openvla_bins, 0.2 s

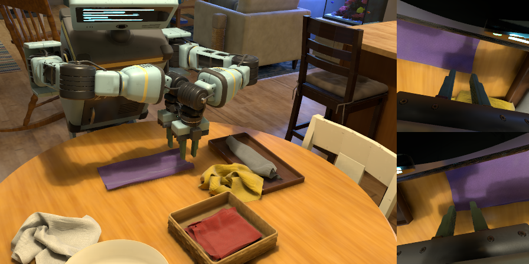R -78 36 1335, -2 91 42, -87 19 -46, 29. L -33 71 1269, -8 86 50, 87 -18 46, 29. Base. Camera 717, 5 -88 -47

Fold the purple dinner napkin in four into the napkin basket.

128 135 132 128 130 129 67 127 135 132 128 130 129 67 128 128 128
